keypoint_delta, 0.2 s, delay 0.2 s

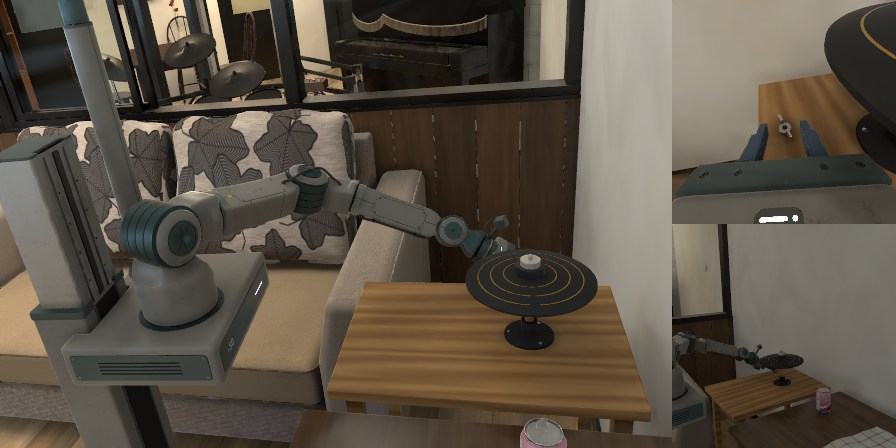R 372 742 1167, 80 53 -28, -33 0 -94, 46. Base. Camera 1519, -5 42 90, 99 12 0

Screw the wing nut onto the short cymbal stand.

R514512494 B500500500
